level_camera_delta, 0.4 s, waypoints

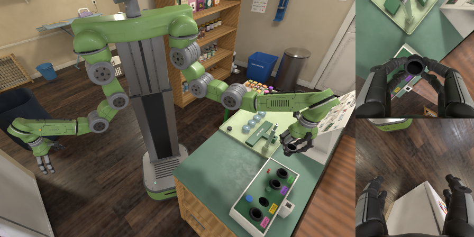R -728 746 515, 0 100 0, 13 0 -99, 126, tips 18 -74 147, 18 74 147, -18 74 147, -18 -74 147. L 454 639 453, 0 100 1, 99 0 -13, 28, tips 19 22 146, 18 -23 146, -18 -21 146, -18 22 146. Base. Camera 853, -5 69 72, 100 8 0

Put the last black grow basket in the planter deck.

R500500500500500500500m500500500r500500500 L404518385499500500485t500497499i500506499m500503499r500496499 B500500500
